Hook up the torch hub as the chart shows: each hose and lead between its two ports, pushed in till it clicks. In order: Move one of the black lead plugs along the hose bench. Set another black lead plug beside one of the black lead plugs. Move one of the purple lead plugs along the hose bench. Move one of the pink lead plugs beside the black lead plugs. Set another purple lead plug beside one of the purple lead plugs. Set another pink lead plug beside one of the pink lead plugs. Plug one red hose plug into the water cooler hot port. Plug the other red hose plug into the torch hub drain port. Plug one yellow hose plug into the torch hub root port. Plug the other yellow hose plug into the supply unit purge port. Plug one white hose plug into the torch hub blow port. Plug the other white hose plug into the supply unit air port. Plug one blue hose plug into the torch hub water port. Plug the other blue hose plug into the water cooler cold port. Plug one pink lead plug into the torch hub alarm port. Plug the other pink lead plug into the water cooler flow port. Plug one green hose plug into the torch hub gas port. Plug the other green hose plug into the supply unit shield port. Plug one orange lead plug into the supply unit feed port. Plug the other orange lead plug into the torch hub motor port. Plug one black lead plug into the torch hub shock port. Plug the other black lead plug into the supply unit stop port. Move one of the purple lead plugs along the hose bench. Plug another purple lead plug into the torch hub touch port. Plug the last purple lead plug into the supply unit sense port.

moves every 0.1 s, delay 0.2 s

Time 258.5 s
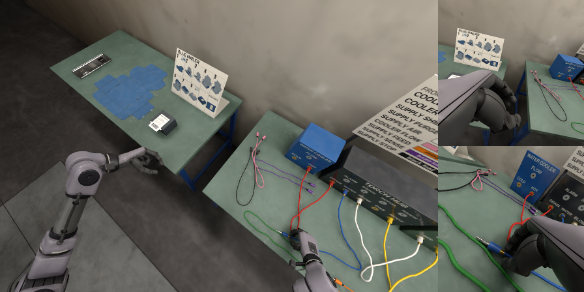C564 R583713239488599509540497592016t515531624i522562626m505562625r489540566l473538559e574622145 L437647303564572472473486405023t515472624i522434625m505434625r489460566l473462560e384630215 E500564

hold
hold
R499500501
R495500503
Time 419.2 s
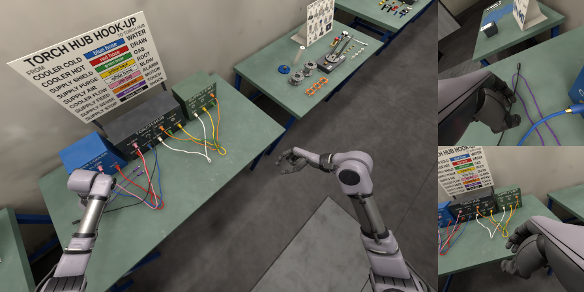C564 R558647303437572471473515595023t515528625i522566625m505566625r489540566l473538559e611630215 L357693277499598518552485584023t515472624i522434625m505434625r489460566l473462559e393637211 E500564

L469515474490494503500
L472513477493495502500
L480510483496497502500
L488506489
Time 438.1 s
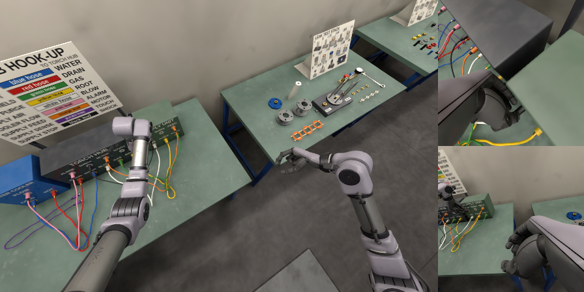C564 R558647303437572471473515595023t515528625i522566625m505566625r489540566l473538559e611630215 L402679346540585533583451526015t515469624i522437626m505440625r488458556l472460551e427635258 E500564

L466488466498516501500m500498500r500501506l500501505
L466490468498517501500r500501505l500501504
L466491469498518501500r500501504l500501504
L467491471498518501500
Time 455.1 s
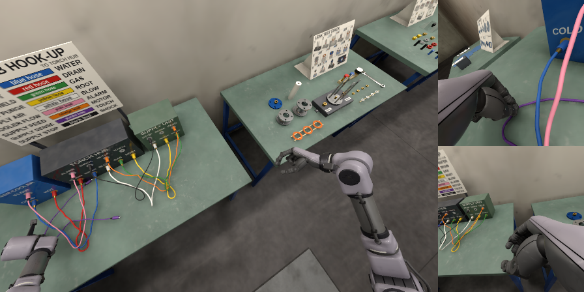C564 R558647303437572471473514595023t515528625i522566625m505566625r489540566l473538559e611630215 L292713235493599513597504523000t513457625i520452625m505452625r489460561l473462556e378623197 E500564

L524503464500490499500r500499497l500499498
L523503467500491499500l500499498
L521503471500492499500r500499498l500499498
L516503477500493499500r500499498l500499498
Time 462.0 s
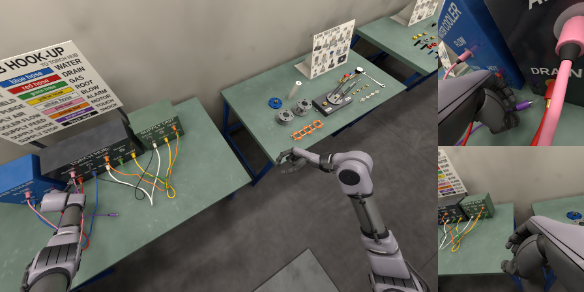C564 R558647303437572471473515595023t515528625i522566625m505566625r489540566l473538559e611630215 L307713288498599514599504485021t511471623i522434625m505437625r489460566l473463560e389630231 E500564

Lt502497500m500501500r500500499l500500499
Lt501491498i500503500m500505499r500500497l500500498
Lt501487496i500505499m500508498l500500497
Lr500500497
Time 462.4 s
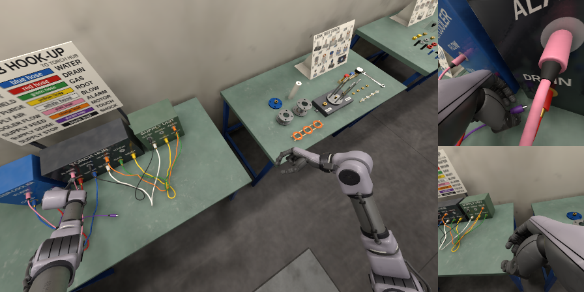C564 R558647303437572471473514595023t515528625i522566625m505566625r489540566l473538559e611630215 L307713290499599514599504484020t516469624i522434625m505433625r489460565l473463559e389629234 E500564

Lt499508502i500498501m500498502r500500502l500500502
Lt499512503i500497501m500496502
Lt499513503i500497501m500495502l500500502
Lt499507501i500499500m500495502
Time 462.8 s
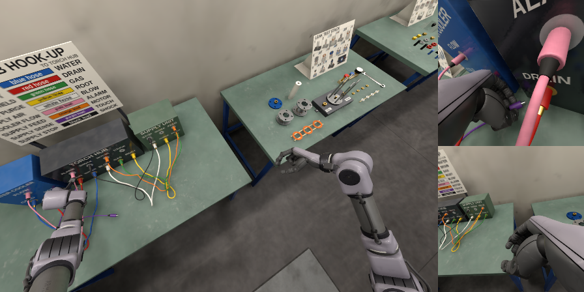C564 R558647303437572471473515595023t515528625i522566625m505566625r489540566l473538559e611630215 L307713290499599514599504484014t516466623i522436625m505438624r489460564l473463558e389629234 E500564

Lt499506501m500495502
hold
hold
Lt500498500i500503500m500502501
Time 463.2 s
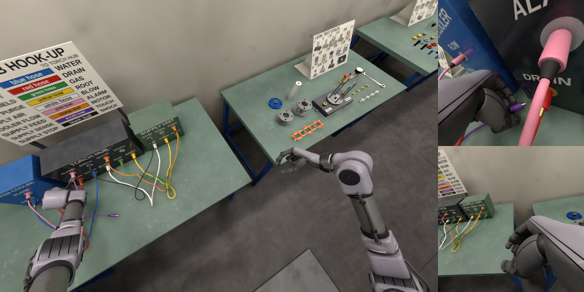C564 R558647303437572471473514595023t515528625i522566625m505566625r489540566l473538559e611630215 L307713290499599514599504484022t515472624i522434625m505435625r489460566l473463560e389629234 E500564

Lt500495500i500505500m500504500
L502502499m500505500
L502502499t500495500i500505500m500505500
Lt500496500i500505500m500505500
Lt500496500i500505500m500505500
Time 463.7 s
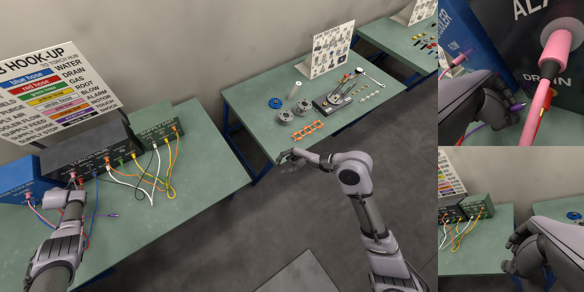C564 R558647303437572471473515595023t515528625i522566625m505566625r489540566l473538559e611630215 L307713290499599514599504484012t515467624i522440625m505440625r489460566l473463560e389630233 E500564

Lt500501500i500501500m500505500
Lt500494498i500504499m500502499
Lt502480492i499510496m500507496r500500498l500500498
Lt504467485i499516493m500513493r500500497
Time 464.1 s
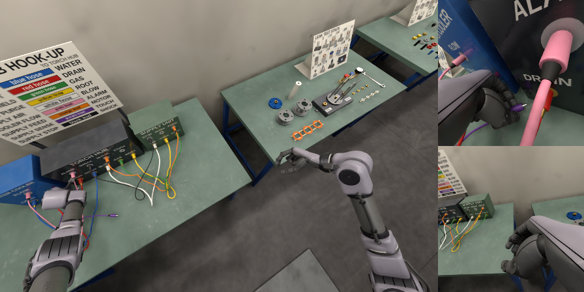C564 R558647303437572471473514595023t515528625i522566625m505566625r489540566l473538559e611630215 L307713290499599514599504484009t515466624i521442626m505442625r489460566l473463560e389629233 E500564

Lt505464482i498519491m500516491l500500497
Lr500500497
Lr500500497l500500498
Ll500500498
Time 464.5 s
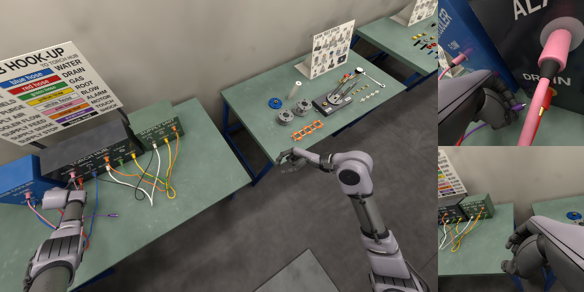C564 R558647303437572471473514595023t515528625i522566625m505566625r489540566l473538559e611630215 L307713290499599515599504484005t514463624i521443625m505443624r489460563l473463557e389630233 E500564

Lr500500497l500500498
hold
Li498520491r500499497l500499498
L501497499t505471487i499516493m500513494l500499498
L501487499t504476490i499514495m500510495r500499498l500499498
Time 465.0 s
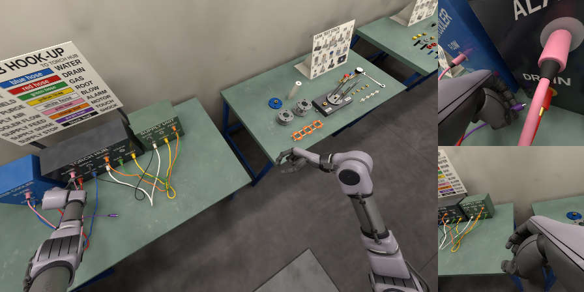C564 R558647303437572471473515595023t515528625i522566625m505566625r489540566l473538559e611630215 L307713290499599515599504484005t514463623i521442625m505443624r489460559l473463554e389629233 E500564

L502472500500498499500t504479492i499512496m500509496r500499499l500499498
L506457501500495497500t503482493i499511496m500508496r500499499
L512448502500493495500t503484495i499511496m500507497r500498499l500499499
L517447502499491494500t503485495i499510496m500506497l500499499
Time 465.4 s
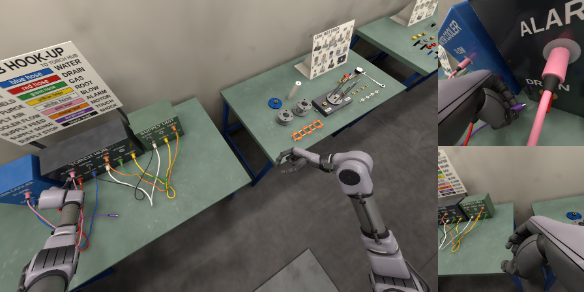C564 R558647303437572471473515595023t515528625i522566625m505566625r489540566l473538559e611630215 L308705290499599515599503486006t515464624i521442626m505443625r488458556l473461552e384629220 E500564

L522449504499489492500
L526452505500487491500t502485495i499509497
L530456506500487490500t502486495m500505498
L536460509500488490500
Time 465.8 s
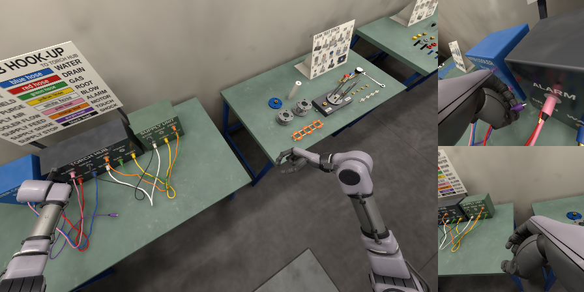C564 R558647303437572471473515595023t515528625i522566625m505566625r489540566l473538559e611630215 L316683291505599515600494501007t515464624i521442625m505443625r488457556l472460550e373618210 E500564

L542466513500489491500
L548477516501490491500
L553487520501490491500t502487496
L555499522501491491500
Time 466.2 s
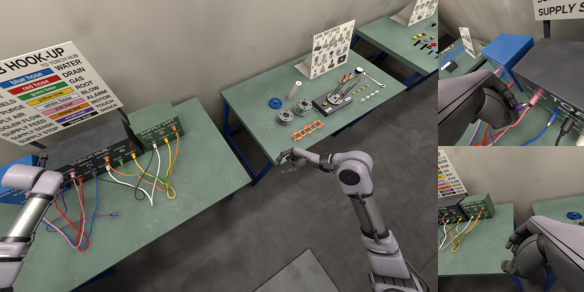C564 R558647303437572471473515595023t515528625i522566625m505566625r489540566l473538559e611630215 L332668295514597518597483518007t515464624i521442626m505443625r488457556l472460550e370614211 E500564

L554509524502493491500
L553517524502493491500
L550522523502492491500
L547524522503491490500
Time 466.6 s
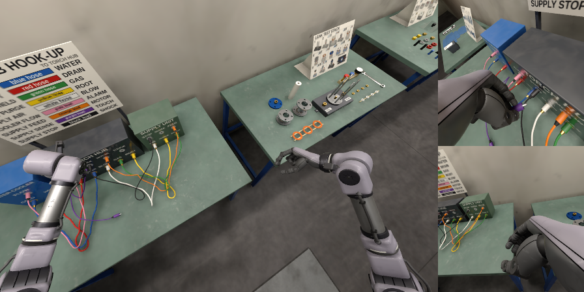C564 R558647303437572471473515595023t515528625i522566625m505566625r489540566l473538559e611630215 L358670306525594524590468530007t515465624i521442626m505443625r488457556l472460550e385630222 E500564

L542525520504491490500
L536524518504491491500
L529521515504491493500
L521516511503493495500
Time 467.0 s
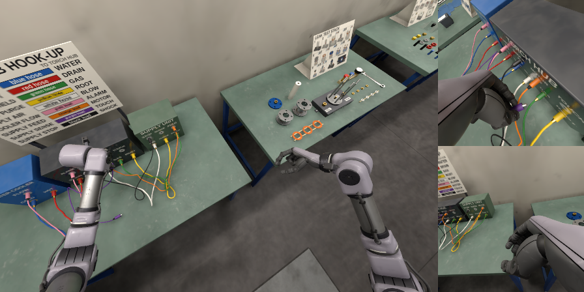C564 R558647303437572471473515595023t515528625i522566625m505566625r489540566l473538559e611630215 L377680315534588532580455539007t515465624i521442626m505443625r488457556l472460550e401639230 E500564

L512509507
L505504503500499499500
hold
hold
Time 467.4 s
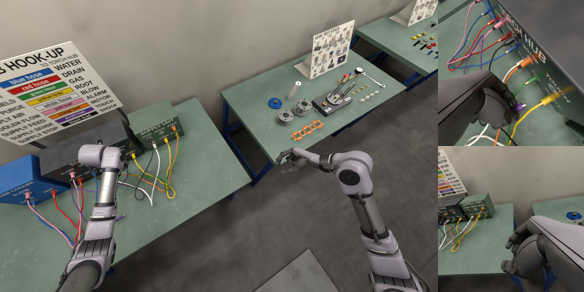C564 R558647303437572471473515595023t515528625i522566625m505566625r489540566l473538559e611630215 L383684319536586536575450543007t515465624i521442626m505443625r488457556l472460550e407641233 E500564

hold
hold
hold
hold
